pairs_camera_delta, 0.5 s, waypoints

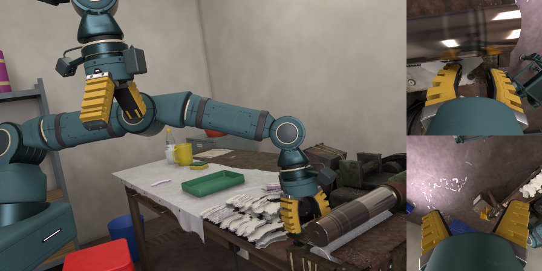R -131 -19 491, 16 98 13, 23 -16 96, 87. L 220 185 657, 21 98 -3, -95 20 -25, 45. Camera 1132, -16 -98 -13

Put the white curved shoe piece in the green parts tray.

R: position x=+1 y=+0 z=+0 | L: position x=-20 y=+12 z=+5 rotation rx=+7.9 ry=+16.7 rz=+4.3 grip=-1
